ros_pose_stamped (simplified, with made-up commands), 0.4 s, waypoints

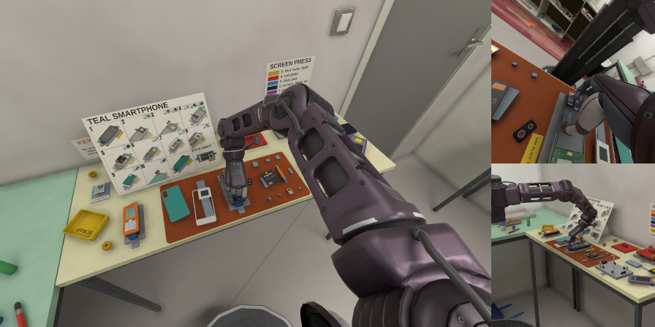R 471 -141 33, -1 0 -100, -98 20 1, 17, tips 14 19 91, 14 60 92, 5 36 62, -9 34 55, -18 33 50. Base. Head -20 49. Camera 125 -29 583, 62 -23 -75, -34 -94 0
pose: {position: {x: 0.4713, y: -0.1411, z: 0.0327}, orientation: {x: 0.631, y: -0.776, z: -0.004, w: 0.006}}
gripper: {position: 0.0170}
thumb: {thumb_x: 0.0136, thumb_y: 0.0185, thumb_z: 0.0908}
index: {index_x: 0.0143, index_y: 0.0598, index_z: 0.0915}
middle: {middle_x: 0.0052, middle_y: 0.0365, middle_z: 0.0622}
ring: {ring_x: -0.0086, ring_y: 0.0339, ring_z: 0.0553}
little: {little_x: -0.0176, little_y: 0.0327, little_z: 0.0503}
base: {forward: 0.0000, left: 0.0000, turn_left: 0.000}
head: {pan: -0.352, tilt: 0.849}

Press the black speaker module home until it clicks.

pose: {position: {x: 0.4718, y: -0.1456, z: 0.0327}, orientation: {x: 0.519, y: -0.855, z: -0.017, w: 0.012}}
gripper: {position: 0.0176}
index: {index_x: 0.0140, index_y: 0.0595, index_z: 0.0915}
middle: {middle_x: 0.0052, middle_y: 0.0370, middle_z: 0.0620}
ring: {ring_x: -0.0086, ring_y: 0.0338, ring_z: 0.0553}
little: {little_x: -0.0173, little_y: 0.0328, little_z: 0.0504}
base: {forward: 0.0000, left: -0.0001, turn_left: 0.000}
